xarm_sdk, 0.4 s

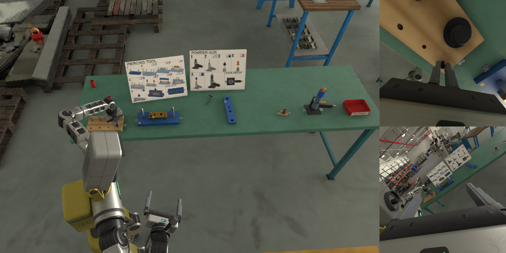R 288 -182 501, 37 91 -20, 83 -42 -36, 110. L 156 636 55, 0 -1 -100, 97 22 0, 12. Base. Camera 239 -627 1518, 20 58 -79, 94 -34 -1
right.set_servo_cartesian([288.4, -181.9, 501.0, -119.1, -65.4, 4.7])
right.set_gripper_position(850)
left.set_servo_cartesian([156.4, 636.1, 54.8, 180.0, 0.3, 102.9])
left.set_gripper_position(93)
base.move(0.0, 0.0, 0.0)

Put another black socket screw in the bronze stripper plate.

left.set_servo_cartesian([157.4, 634.6, 92.3, 179.9, 0.3, 103.1])
left.set_gripper_position(2)
base.move(0.1, 0.0, 0.0)
